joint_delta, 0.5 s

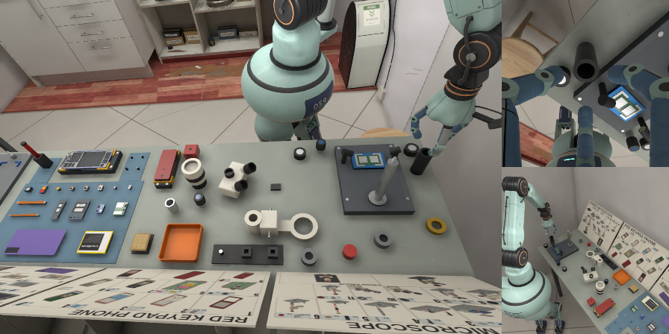R joints 4 28 112 0 35 118, 455 -29 943, 1 0 -100, -52 -85 0, 52, tips 0 -34 147, 30 17 147, -30 17 146. Torso joints 311. Base. Camera 549 -637 1514, -52 34 -79, 67 73 -13

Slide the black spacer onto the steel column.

R501522496499483499499t500500500i500499501m500500501 B500500500
